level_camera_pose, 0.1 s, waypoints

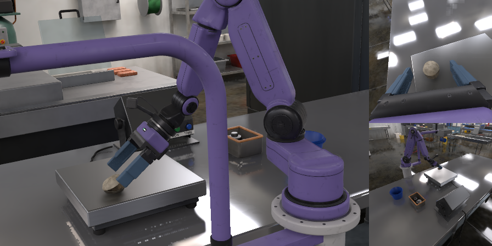R -170 403 1015, -72 64 -26, -33 0 94, 94. Camera 521, -2 28 96, 100 6 0
R458601504428564474467500594094

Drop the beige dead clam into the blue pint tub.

R454605503428564474467500594054
